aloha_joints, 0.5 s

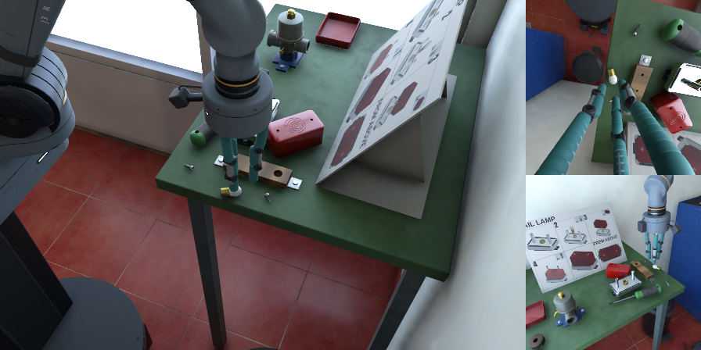R joints -37 8 20 127 -10 38 -34, 436 231 56, 0 0 -100, -80 60 0, 29. Torso joints 743. Camera 660 -262 706, -22 60 -77, 93 36 1
[-0.645, 0.143, 0.348, 2.221, -0.175, 0.670, -0.597, 0.23, 0.743]

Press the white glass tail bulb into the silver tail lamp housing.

[-0.647, 0.142, 0.365, 2.235, -0.164, 0.633, -0.597, 0.23, 0.743]
